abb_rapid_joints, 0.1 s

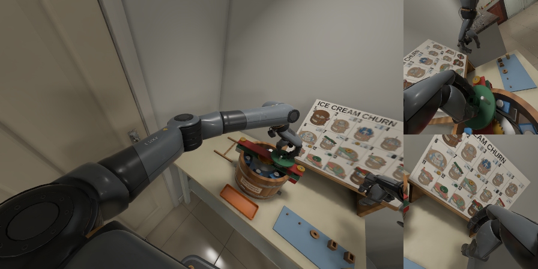R joints 74 103 -101 123 44 -46 86, 539 -414 263, -1 -1 -100, 92 -40 0, 36, tips 17 20 123, 26 73 124, 6 73 124, -13 41 67. L joints 79 14 -65 57 98 -59 -36, 626 -154 271, -1 -2 -100, -7 100 -2, 19, tips 16 -29 123, 25 -66 125, 6 -63 124, -14 -42 57. Torso joints 720. Base. Camera 127 33 741, 68 29 -67, 39 -92 0
T_ROB_R: MoveAbsJ [74.2,102.8,-101.3,123.1,43.6,-46.1,86.3], vmax, fine, tool0;
T_ROB_R: g_MoveTo 36.0;
T_ROB_R: Set_thumb [16.8,20.4,123.1];
T_ROB_R: Set_index [25.9,72.9,124.1];
T_ROB_R: Set_middle [5.6,73.0,124.5];
T_ROB_R: Set_ring [-13.1,40.6,66.6];
T_ROB_L: MoveAbsJ [79.3,13.9,-64.5,56.7,98.1,-59.0,-36.1], vmax, fine, tool0;
T_ROB_L: g_MoveTo 19.0;
T_ROB_L: Set_thumb [16.3,-28.9,123.1];
T_ROB_L: Set_index [25.2,-66.0,124.6];
T_ROB_L: Set_middle [5.6,-62.7,124.2];
T_ROB_L: Set_ring [-13.5,-42.3,56.7];
Set_torso [720.1];
Set_base [0.0,0.0,0.0];

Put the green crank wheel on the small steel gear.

T_ROB_R: g_MoveTo 36.2;
T_ROB_R: Set_thumb [16.2,20.2,123.2];
T_ROB_R: Set_index [25.4,72.8,124.0];
T_ROB_R: Set_ring [-13.2,40.7,66.1];
T_ROB_L: MoveAbsJ [78.9,13.7,-64.6,56.5,97.8,-58.7,-36.4], vmax, fine, tool0;
T_ROB_L: g_MoveTo 3.9;
T_ROB_L: Set_thumb [19.4,-51.1,115.5];
T_ROB_L: Set_index [24.2,-52.4,120.1];
T_ROB_L: Set_middle [5.6,-53.3,120.1];
T_ROB_L: Set_ring [-13.5,-43.3,56.7];
